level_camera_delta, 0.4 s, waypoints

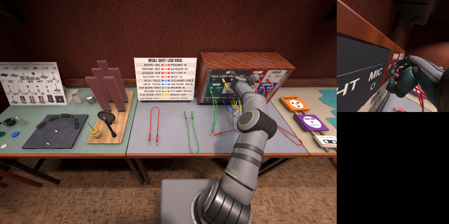R 506 485 683, 35 72 60, 86 -50 8, 1, tips 12 28 89, 18 45 91, 6 38 53. Base. Head 0 49. Camera 709, 0 75 66, 100 0 0

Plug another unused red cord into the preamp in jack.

R500499505500500500499t503510496i500492495m500500500 B500500500
